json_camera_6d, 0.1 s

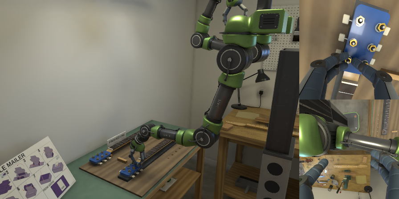R 504 -461 1383, 11 98 14, -83 1 56, 90, tips 0 -54 146, 12 53 147, -12 53 147. L -72 381 1402, 0 96 27, -92 -11 39, 5, tips 0 13 144, 12 -9 146, -12 -9 146. Base. Camera 1672, 1 -96 -27
{"right": {"position": [0.504, -0.461, 1.383], "rotation": [-0.552, 0.180, -0.814, -0.826, 0.015, 0.563], "gripper": 0.090, "thumb": [0.000, -0.054, 0.146], "index": [0.012, 0.053, 0.147], "middle": [-0.012, 0.053, 0.147]}, "left": {"position": [-0.072, 0.381, 1.402], "rotation": [-0.403, 0.241, -0.883, -0.915, -0.111, 0.387], "gripper": 0.005, "thumb": [0.000, 0.013, 0.144], "index": [0.012, -0.009, 0.146], "middle": [-0.012, -0.009, 0.146]}, "base": [0.000, 0.000, 0.000]}

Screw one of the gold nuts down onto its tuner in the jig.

{"right": {"position": [0.504, -0.461, 1.384], "rotation": [-0.552, 0.180, -0.814, -0.826, 0.015, 0.563], "gripper": 0.090, "thumb": [0.000, -0.054, 0.146], "index": [0.012, 0.053, 0.147], "middle": [-0.012, 0.053, 0.147]}, "left": {"position": [-0.071, 0.379, 1.401], "rotation": [-0.152, 0.262, -0.953, -0.988, -0.043, 0.146], "gripper": 0.007, "thumb": [0.000, 0.014, 0.144], "index": [0.012, -0.009, 0.146], "middle": [-0.012, -0.010, 0.146]}, "base": [0.000, 0.000, 0.000]}
